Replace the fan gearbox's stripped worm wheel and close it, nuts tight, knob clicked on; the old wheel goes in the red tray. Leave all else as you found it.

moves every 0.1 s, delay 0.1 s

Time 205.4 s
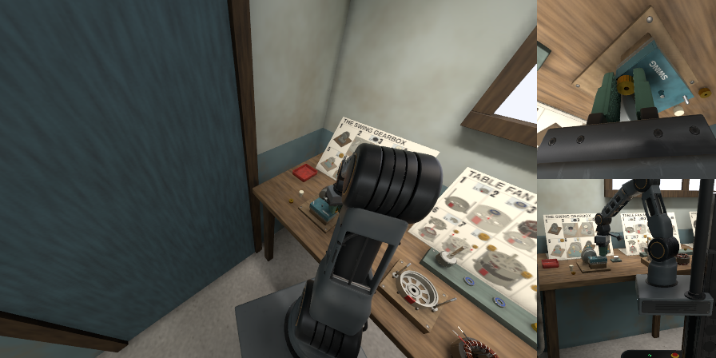C543 R564647359500600501402500481019e540548294

R500500500500444500500
R500500500500444500500
R500500500500443500500
R500500500500443500500
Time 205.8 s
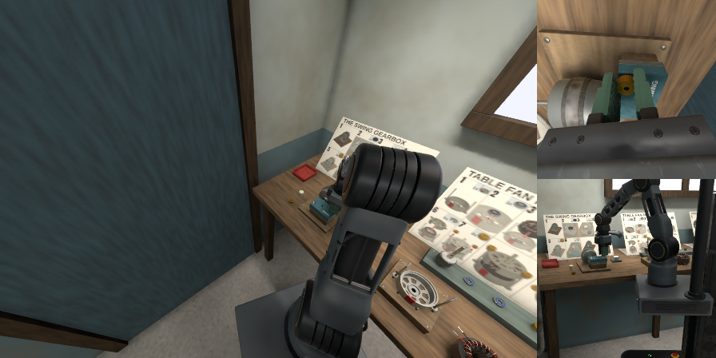C543 R564646359500600500447500415019e540548294

R500500500500443500500
R500500500500444500500
R500500500500444500500
R500500500500444500500
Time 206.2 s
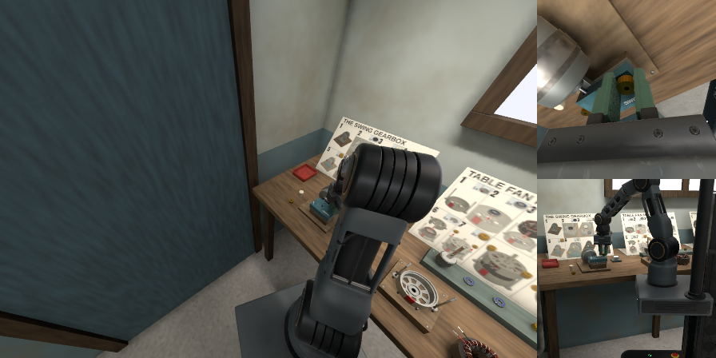C543 R564646359500600500528500404019e540548294

R500500500500443500500
R500500500500443500500
R500500500500443500500
R500500500500443500500
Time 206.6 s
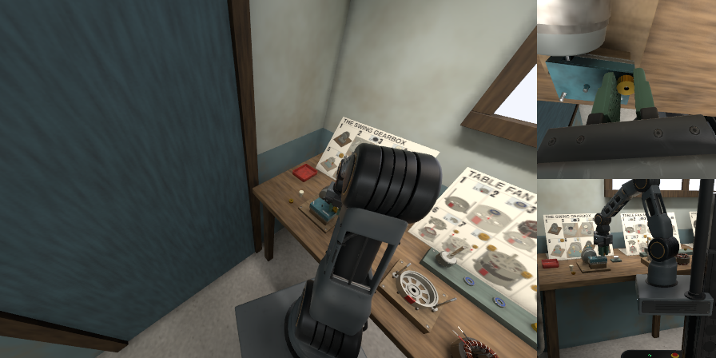C543 R564646359501600500590499456019e539548294

R500500500500444500500
R500500500500444500500
R500500500500444500500
R500500500500443500500
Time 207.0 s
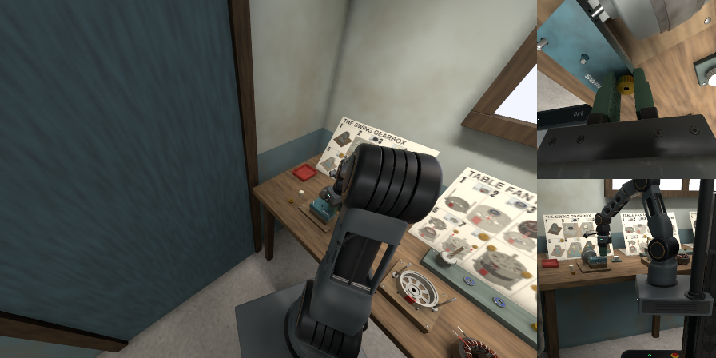C543 R564646359501600500593499536019e539548294

R500500500500443500500
R500500500500443500500
R500500500500444500500
R500500500500444500500
